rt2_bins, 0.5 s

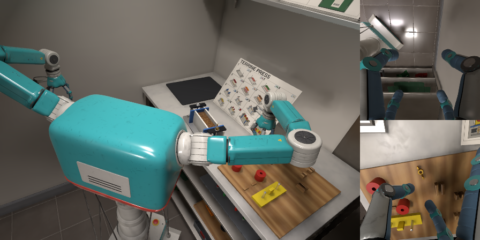R 385 -511 145, 0 -1 -100, -10 -99 1, 28, tips 0 -21 123, 95 0 110, 0 20 123, -93 0 111. L 250 504 189, 0 0 -100, -7 100 0, 89, tips 0 51 123, 51 0 123, 0 -51 123, -51 0 123. Base. Camera -474 -339 831, 76 21 -62, 31 -95 6

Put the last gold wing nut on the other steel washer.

0 128 127 98 128 127 249 200 128 128 128 128 128 128 128 128 128 128 128 128 128 128 128 128 128 128 74 128 128 128 128 128 128 128 128 128 128 128 128 128 128 128
